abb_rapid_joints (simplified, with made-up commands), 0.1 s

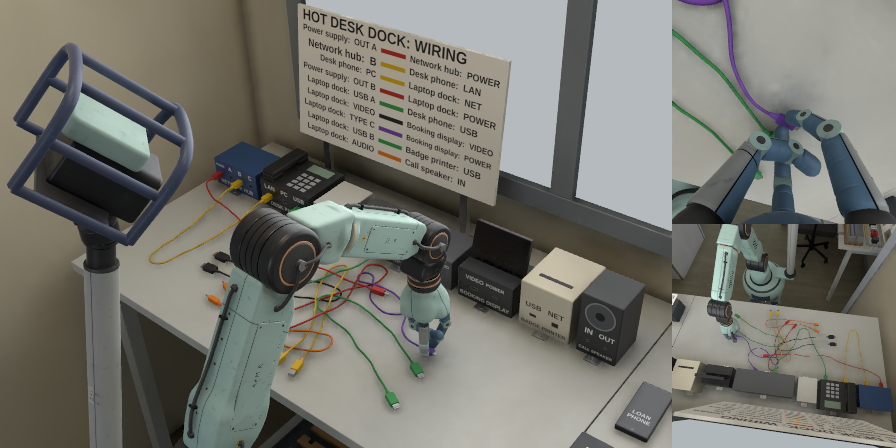R joints 5 8 100 0 57 82, 472 -45 29, 1 -2 -100, 5 -100 2, 19, tips 0 28 102, 12 4 148, -11 3 148. Torso joints 41. Base. Camera -501 -759 1179, 59 56 -58, 65 -76 -7
MoveAbsJ [5.3,8.5,99.8,0.1,57.4,81.8], v10, fine, tool0;
g_MoveTo 18.7;
Set_thumb [0.0,28.5,102.2];
Set_index [11.7,3.6,148.1];
Set_middle [-10.8,3.4,148.0];
Set_torso [41.3];
Set_base [0.0,0.0,0.0];

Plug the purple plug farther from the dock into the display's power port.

MoveAbsJ [4.8,7.8,100.9,0.1,56.9,73.3], v50, fine, tool0;
g_MoveTo 15.9;
Set_thumb [0.0,28.4,101.7];
Set_index [-9.0,2.0,137.8];
Set_middle [10.5,1.1,136.8];
Set_base [0.0,0.1,0.0];
